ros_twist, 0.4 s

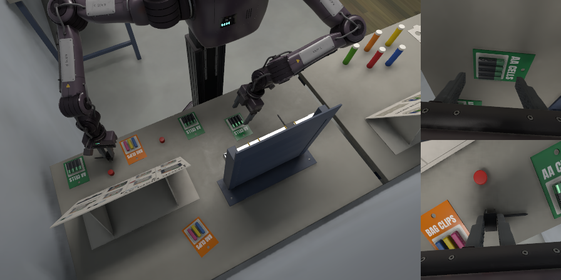R 207 -592 833, 16 -7 -98, -39 -92 0, 20. L 292 -35 861, 0 -34 -94, 100 1 0, 82. Base. Camera 770 -410 1828, -39 19 -90, 44 90 0

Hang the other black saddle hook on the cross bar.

right_twist: {linear: {x: 0.000, y: 0.002, z: 0.000}, angular: {x: 0.01, y: 0.01, z: 0.00}}
right_gripper: {position: 0.016}
left_twist: {linear: {x: 0.000, y: 0.000, z: 0.000}, angular: {x: 0.00, y: 0.00, z: 0.00}}
left_gripper: {position: 0.082}
cmd_vel: {linear: {x: 0.000, y: 0.000}, angular: {z: 0.000}}
